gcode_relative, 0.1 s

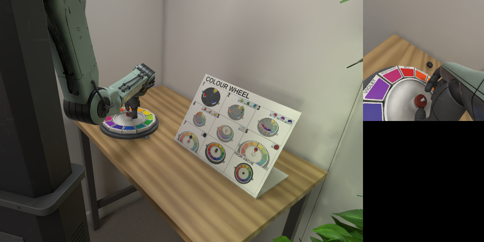R 581 68 49, 3 3 -100, 76 65 4, 26, tips 22 25 129, 22 88 130, 8 52 89, -14 48 79. Base. Camera -436 -395 615, 86 19 -47, 24 -97 5

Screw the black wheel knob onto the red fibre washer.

G91 G1 X-0.4 Y-0.1 Z9.4 A0.0 B0.0 C0.0 S26.5
